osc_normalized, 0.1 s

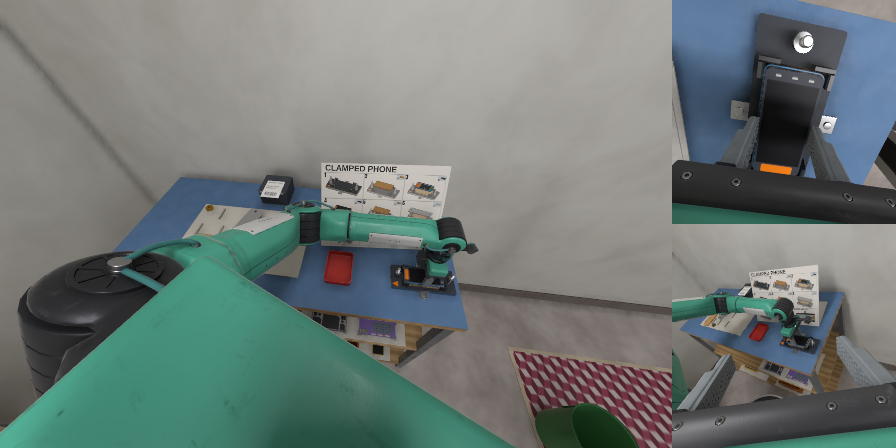R 379 -406 1373, 44 78 -45, 81 -56 -18, 110. L 555 -40 900, -1 -1 -100, -92 -39 1, 55. Base. Head 30 50. Camera 121 36 1560, 55 32 -77, 50 -87 0

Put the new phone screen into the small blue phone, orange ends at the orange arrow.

[0.000, 0.000, 0.000, 0.000, 0.000, 0.000, -1.00, 0.000, 0.000, 0.000, 0.000, 0.000, 0.000, -0.19, 0.000, 0.000, 0.000, 0.000, 0.000]
